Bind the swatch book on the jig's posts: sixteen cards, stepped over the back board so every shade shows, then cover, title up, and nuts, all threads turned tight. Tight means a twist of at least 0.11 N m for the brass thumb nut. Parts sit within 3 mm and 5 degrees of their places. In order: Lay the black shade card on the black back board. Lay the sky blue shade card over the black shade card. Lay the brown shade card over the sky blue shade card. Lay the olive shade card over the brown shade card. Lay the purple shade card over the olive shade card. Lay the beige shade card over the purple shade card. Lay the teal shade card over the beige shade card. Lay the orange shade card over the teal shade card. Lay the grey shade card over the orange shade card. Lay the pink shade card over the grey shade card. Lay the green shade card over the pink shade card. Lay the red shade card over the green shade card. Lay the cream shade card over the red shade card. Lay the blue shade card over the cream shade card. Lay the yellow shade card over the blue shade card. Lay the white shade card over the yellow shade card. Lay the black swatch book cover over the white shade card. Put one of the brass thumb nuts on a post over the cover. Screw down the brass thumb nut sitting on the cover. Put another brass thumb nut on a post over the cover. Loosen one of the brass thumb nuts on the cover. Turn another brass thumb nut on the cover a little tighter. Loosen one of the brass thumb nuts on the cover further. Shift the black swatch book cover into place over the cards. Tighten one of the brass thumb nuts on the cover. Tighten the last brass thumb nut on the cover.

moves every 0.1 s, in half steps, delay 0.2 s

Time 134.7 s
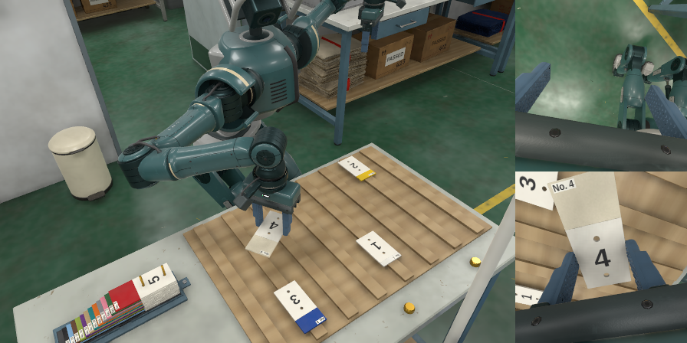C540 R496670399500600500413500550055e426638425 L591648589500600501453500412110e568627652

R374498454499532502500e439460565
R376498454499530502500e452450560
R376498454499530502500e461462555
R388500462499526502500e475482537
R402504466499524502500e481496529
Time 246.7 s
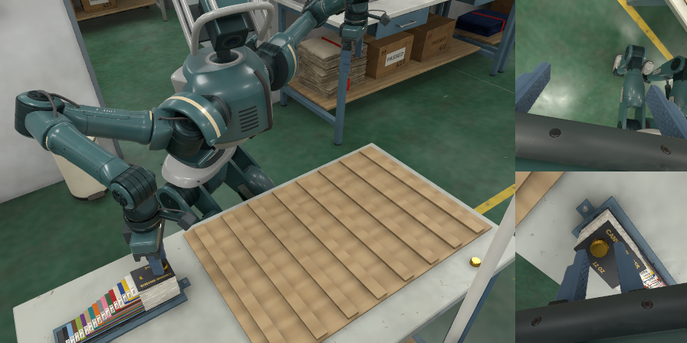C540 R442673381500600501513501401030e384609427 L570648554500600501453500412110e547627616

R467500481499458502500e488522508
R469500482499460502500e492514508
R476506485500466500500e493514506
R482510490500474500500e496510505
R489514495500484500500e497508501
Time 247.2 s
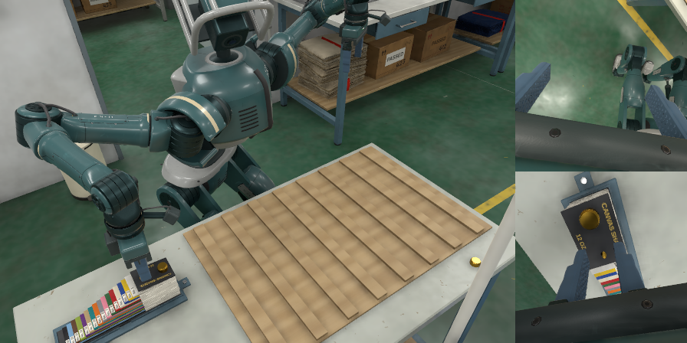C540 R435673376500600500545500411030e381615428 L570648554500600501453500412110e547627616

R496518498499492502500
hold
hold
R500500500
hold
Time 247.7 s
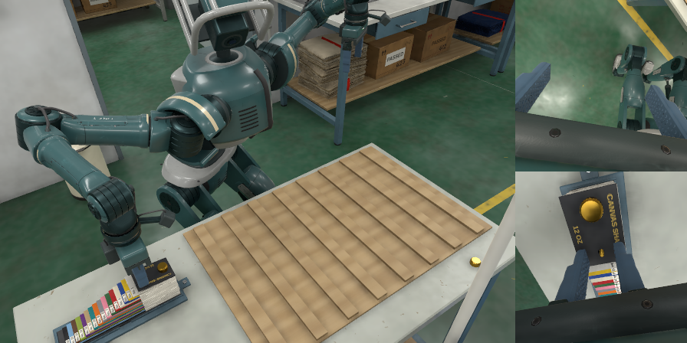C540 R434676376500600500555500416030e380617428 L570648554500600501453500412110e547627616

hold
R500502500
R500504500
R500504500
R500506500
R500508500
R500510500
R500512500
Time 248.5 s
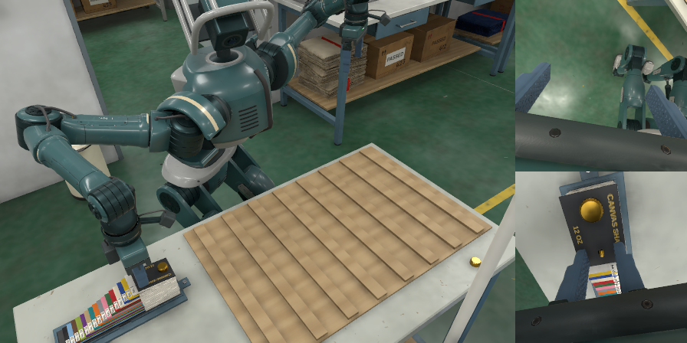C540 R434677376500600500554500416030e380617428 L570648554500600501453500412110e547627616

R500514500
R500516500
R500518500
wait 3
R500508500503500499508
R502494501503496499500
R511474500503486499500
R525456498501470498500
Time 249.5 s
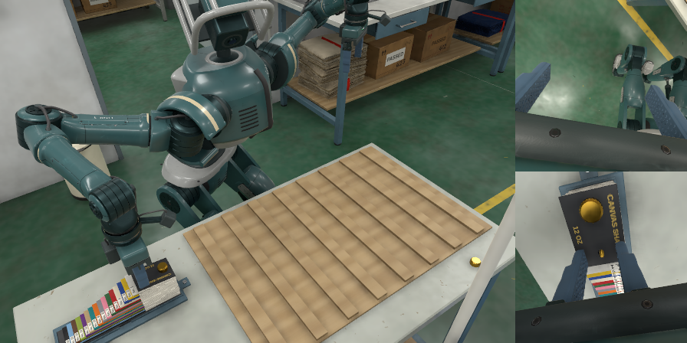C540 R434677376499600500555500416038e381616429 L570649554500600501453500412110e547627616

R549464498501446498500e511512459
R571482496500426500500e519520436
R587494496500414500500e531524420
R593498497502408501500
R596502496502404501500
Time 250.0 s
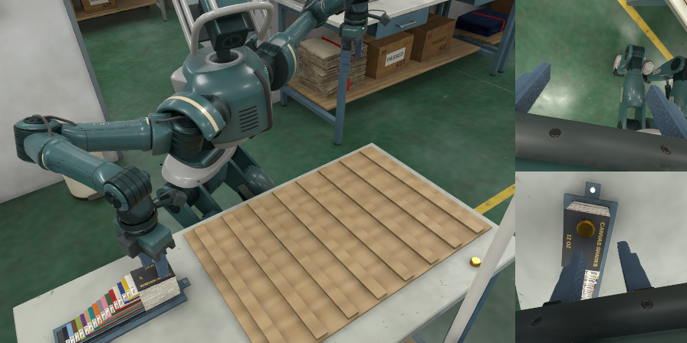C540 R448669375500600500590500456038e385619416 L570648554500600501453500412110e547627616

R596504496500402500500
R596504496500404500500
R595504498501406498500e573544418
R593506497501404498500
R594504495500404500500
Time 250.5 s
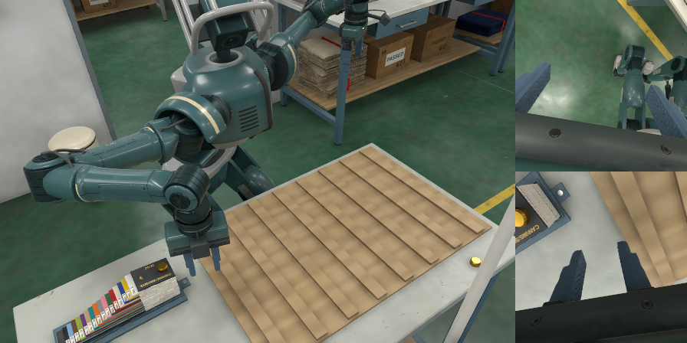C540 R473669374500600500591500542038e401628392 L570648554500600501453500412110e547627616

R596504496500404500500
R595504498500404500500
R595504498500404500500
R593504497500404500500e601540468
R593504497500404500500e595524478
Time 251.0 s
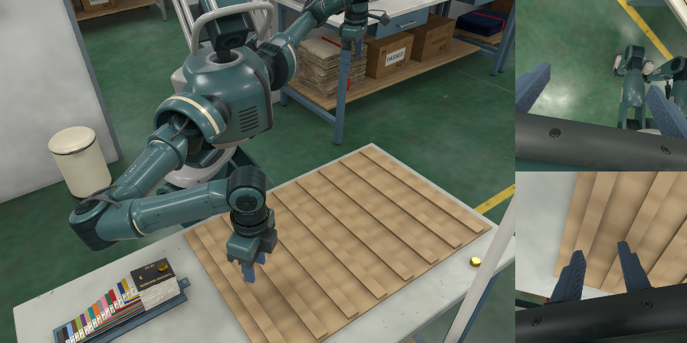C540 R498670373500600500524500597038e428641377 L570648554500600501453500412110e547627616

R596504496500402500500e592502484
R596504496501404498500e585484489
R594504495501404498500e579478495
R594506495499402497500e581482500
R594508495498404499500e585492506
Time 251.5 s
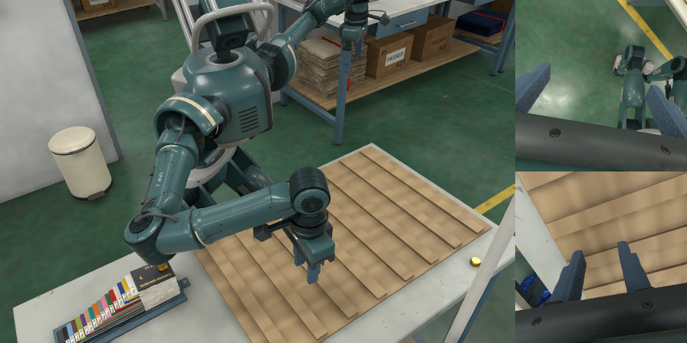C540 R523671372500600501440499580038e452642373 L570648554500600501453501412110e547627616

R594510495498404499500e587496512
R591512496500404500500
R589516495501404498500
R587522495501406498500
R580526496498414499500
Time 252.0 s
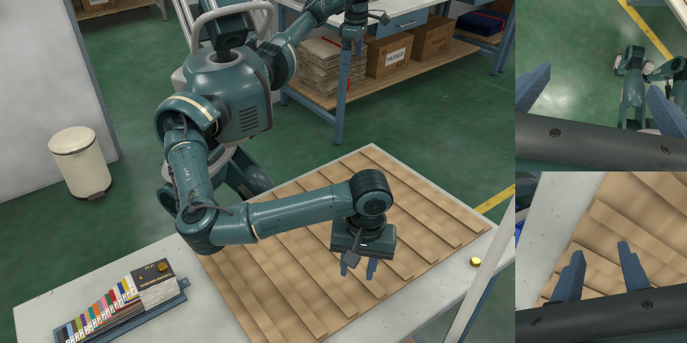C540 R548673372500600501400500504038e476640377 L570648554500600501453501412110e547627616

R569528497498428499500
R558534497499448497500
R545540496501468498500
R528538497500484500500
R514530497
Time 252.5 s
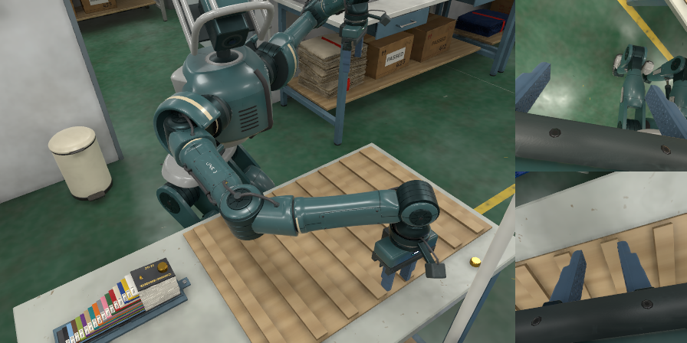C540 R565681371500600500414500449038e492640385 L570648554500600501453501412110e547627616

R503516499
R500506500
hold
hold
B501502500
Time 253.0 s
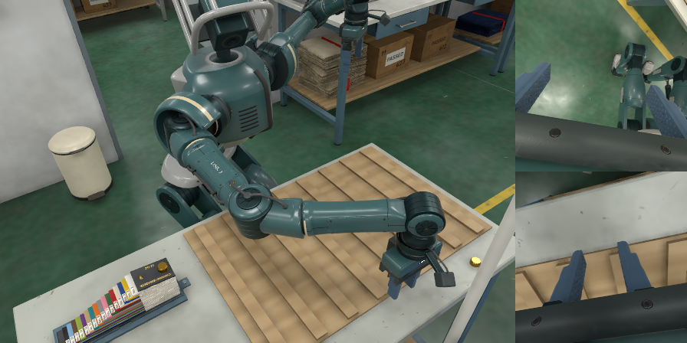C540 R567685371500600500416500447038e494642386 L570648554500600501453500412110e547627616

B505508500
B510517500
B514525500
B516529501
B517529501
B515525500
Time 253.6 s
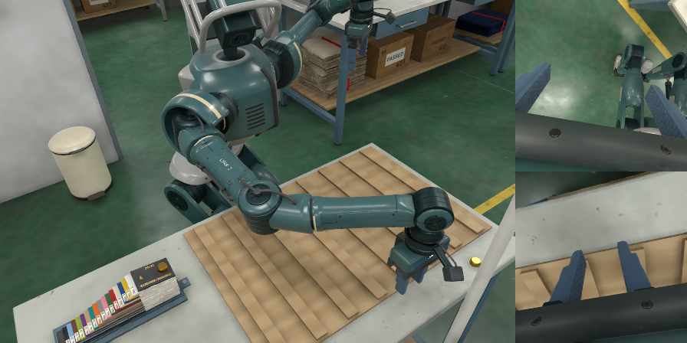C540 R573685375500600500415500447038e500642389 L576648557500600501453501412110e553627620

B510518500
B505508500
hold
B500500500
B500501500
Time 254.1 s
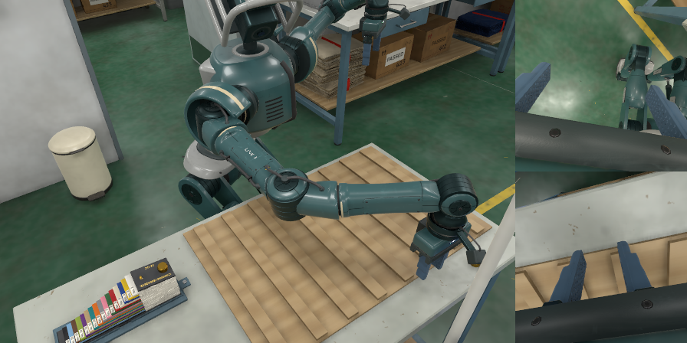C540 R585685382500600500416500446038e511642396 L587648565500600500453500411110e564627627

B501503500
B502504500
B503505500
B503505500
B503506500
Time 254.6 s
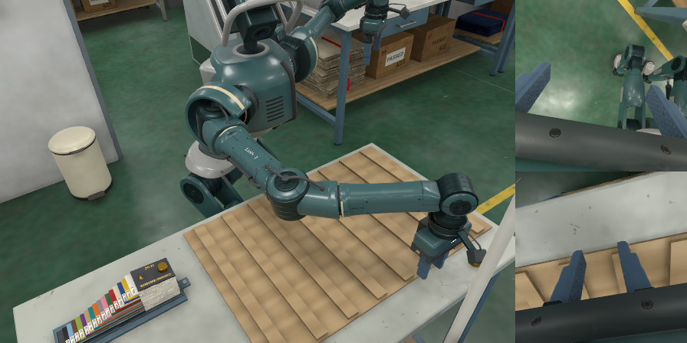C540 R585685382500600500416500446038e513642397 L588648565500600501453500411110e565627628

B504506500
B504507500
B504507500
R500500500 B505508500
B505508500
